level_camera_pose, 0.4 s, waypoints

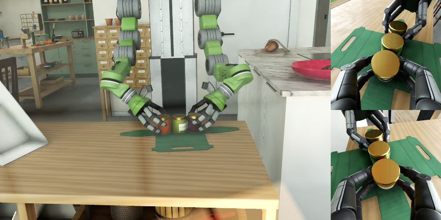R -26 386 1124, 74 64 -20, -26 0 -97, 42, tips 19 -29 146, 18 29 146, -18 30 147, -18 -29 146. L 93 385 1125, -73 64 -23, -30 0 96, 39, tips 18 27 147, 18 -28 146, -18 -31 146, -18 29 146. Base. Camera 419, -1 28 96, 100 4 0
R494597531574564480474500403042t500500500i500500500m500500500r500500500 L523596531427564477470500596039t500500500i500500500m500500500r500500500 B500500500

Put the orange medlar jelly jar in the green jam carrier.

R493597531574564480474500403046t500498500i500503500m500503500r500498500 L523597532427564478470500596043t500503500i500498500m500497500r500503500
